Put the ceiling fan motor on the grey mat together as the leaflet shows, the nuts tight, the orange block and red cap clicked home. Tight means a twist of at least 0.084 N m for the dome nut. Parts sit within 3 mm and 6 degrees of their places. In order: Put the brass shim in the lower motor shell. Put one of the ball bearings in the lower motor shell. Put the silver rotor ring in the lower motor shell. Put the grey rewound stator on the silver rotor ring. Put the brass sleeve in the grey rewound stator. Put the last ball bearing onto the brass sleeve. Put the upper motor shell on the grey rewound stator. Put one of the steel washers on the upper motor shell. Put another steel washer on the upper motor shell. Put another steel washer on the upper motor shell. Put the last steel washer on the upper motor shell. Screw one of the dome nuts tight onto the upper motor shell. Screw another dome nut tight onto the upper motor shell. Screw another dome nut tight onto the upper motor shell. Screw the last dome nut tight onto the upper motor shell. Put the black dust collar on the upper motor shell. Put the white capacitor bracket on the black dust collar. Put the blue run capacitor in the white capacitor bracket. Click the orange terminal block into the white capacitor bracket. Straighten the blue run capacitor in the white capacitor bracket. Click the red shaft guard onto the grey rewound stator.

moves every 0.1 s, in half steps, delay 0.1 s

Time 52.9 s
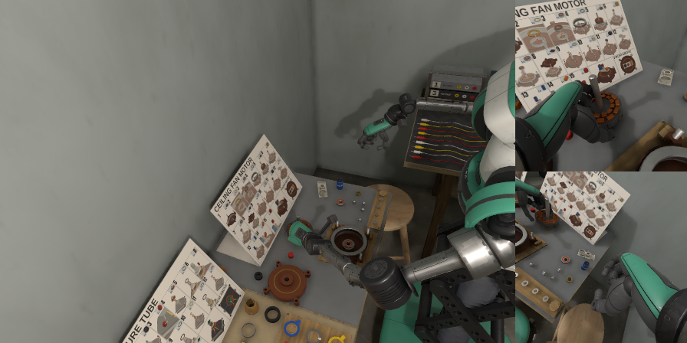C544 R579760531496599484403499523017t517524607i517569608m506544575r490540566l479539560e688723520 L505796465515587548576520439046t515495624i515412625m506457574r490460566l479461560e549715364

hold
hold
Lt500495500i500505500
Lt500490500i500510500
Lt500487500i500513500
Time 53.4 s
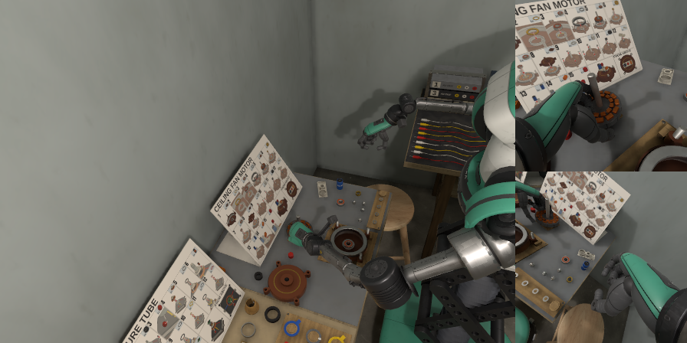C544 R579760531496599484403499523017t517524607i517569608m506544575r490540566l479539560e688723520 L505796466515586548576521439042t515492624i515414625m506457574r490460566l479461560e550716365

Lt500488500i500501500
Lt500502500i500502500
Lt501483498i501521498m500500498r500500499l500500498
Lt503464490i504542490m500500497r500500497
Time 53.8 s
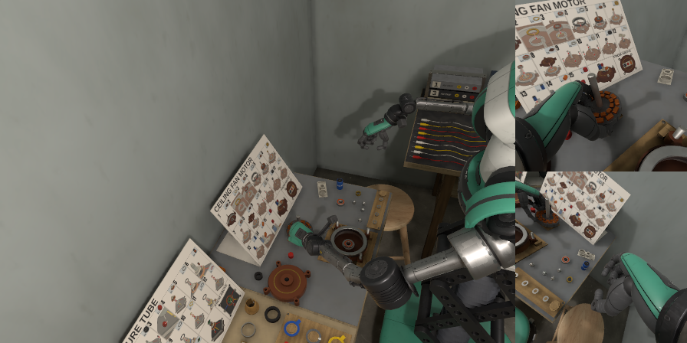C544 R579760531496599484403499523017t517524607i517569608m506544575r490540566l479539560e688723520 L506796466515586548576521439035t515486624i515415625m506457574r490460566l479461560e550716365

Lt505451481i507554480m500500497l501500497
L502502499t505451480m500500497r500500497
Lt505450479i507553478m500500497r500500497l501499497
Li507555478m500500497r500500497
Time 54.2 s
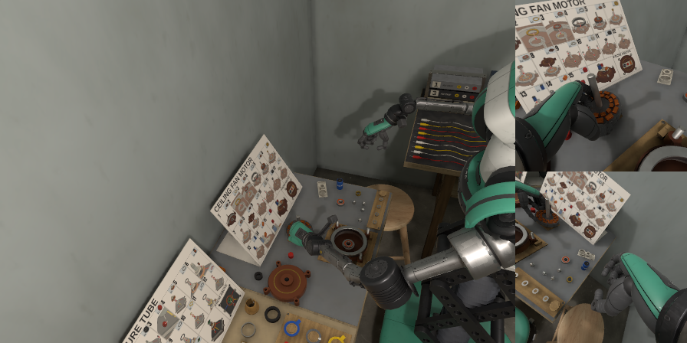C544 R579760531496599484403499523017t517524607i517569608m506544575r490540566l479539560e688723520 L506796466515586548576521439031t515482624i515416625m506456570r490460562l479461557e550715365

Lt505453480i508556478m500500497r500500497l500500498
Lm500500497r500500497l500500498
Li506556480m500500497l500500498
L497494500
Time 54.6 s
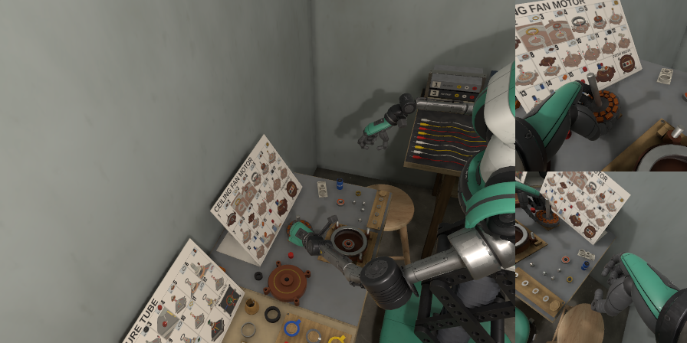C544 R579760531496599484403499523017t517524607i517569608m506544575r490540566l479539560e688723520 L506796465515586548576520439030t516481624i515415624m506456566r490460559l479460553e550715365

L497486500i507556479m500499498r500499498l500499498
L497472503i506557478m500499498
L497456503
L497444500r499498499l500499499
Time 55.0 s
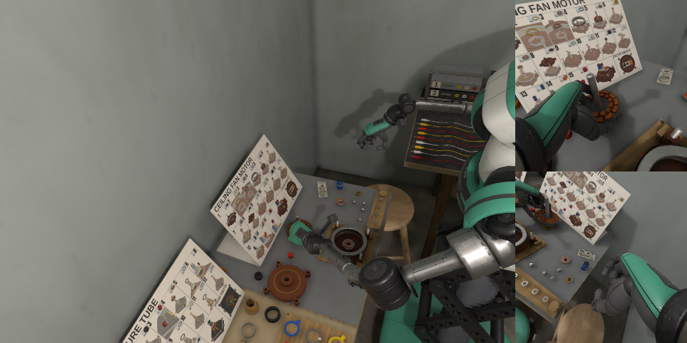C544 R579760531496599484403500523017t517524607i517569608m506544575r490540566l479539560e688723520 L506795466516587547577519439031t515481624i515415624m506455563r491459557l478459552e549715364

L497432497
L505434496e493480469
L513438494e498486466
L534460488e512508457
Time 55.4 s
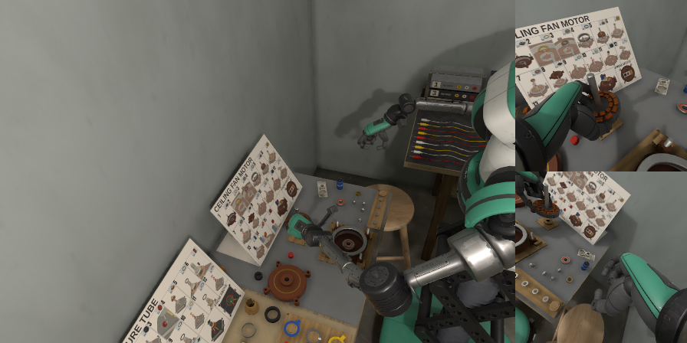C544 R579760531496599484403499523017t517524607i517569608m506544575r490540566l479539560e688723520 L506783465515587547577520439031t515481624i515415624m506455563r490458556l478458551e548711358

L553478480503500500500e524524450
L561488474e530530451
L560488475e531528455
L560490475e530524458
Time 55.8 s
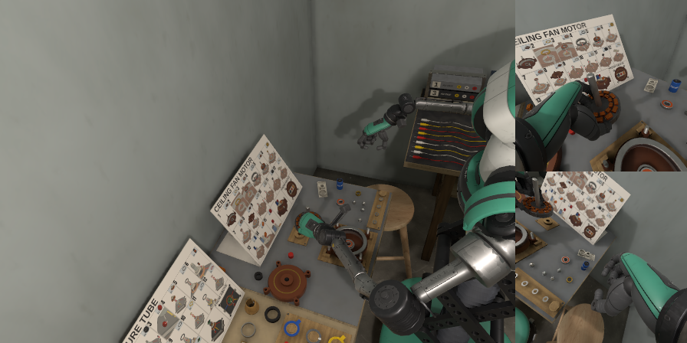C544 R579760531496599484403499523017t517524607i517569608m506544575r490540566l479539560e688722520 L517780461516587548577519439031t515481624i515415624m506455563r490458556l478458551e552714349

L561492477e530520461
L561492477503500500500e530518463
L561494477e528516465
L562494476e529514466
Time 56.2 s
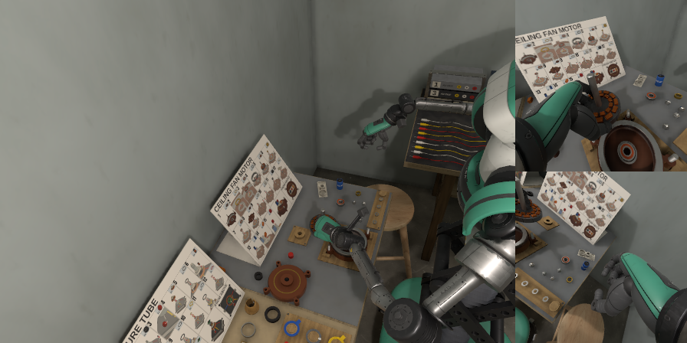C544 R579760531496599484403499523017t517524607i517569608m506544575r490540566l479539560e688722520 L530780456516586548577519439031t515481624i515415624m506455563r490458556l478458551e559719340

L562492476e531512468
L561492477e532510469
L559496478502502499500e529508472
L549510481e526512482
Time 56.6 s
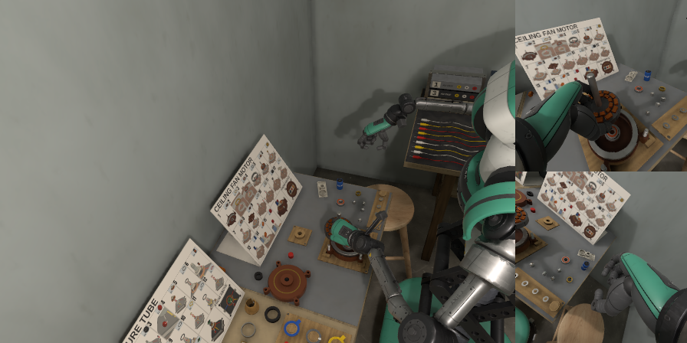C544 R579760531496599484403499523017t517524607i517569608m506544575r490540566l479539560e688723520 L543780451516586548577519439031t515481624i515415624m506455563r490458556l478458551e565721333

L534524485e525516490
L518520491501500502500e516512497
L506506498e506506501
L500498500e501502502
